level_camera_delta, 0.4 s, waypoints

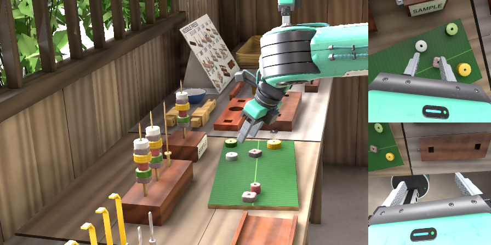R 299 299 1686, 0 100 0, 17 0 99, 110. L 144 524 1403, -37 87 32, 66 0 75, 44. Camera 608, -2 32 95, 100 6 0

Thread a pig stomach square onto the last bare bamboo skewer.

R500500500 L521522523501506500500
